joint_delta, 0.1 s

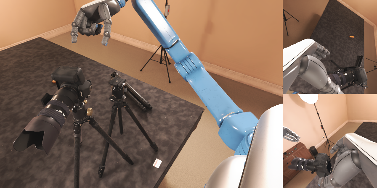R joints 91 41 -38 73 109 -91 34, 755 -223 1674, -33 68 -65, 90 43 -1, 68, tips 21 5 177, 21 127 178, 9 62 106, -14 57 94, -30 55 85. L joints 99 45 -47 91 -84 96 -77, 722 187 1692, -2 -85 -52, -79 -31 53, 136, tips 21 15 175, 30 -149 177, 6 -149 178, -18 -150 173, -40 -147 146. Torso joints 573. Camera 202 214 1980, 43 -62 -65, -81 -58 1

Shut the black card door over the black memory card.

done
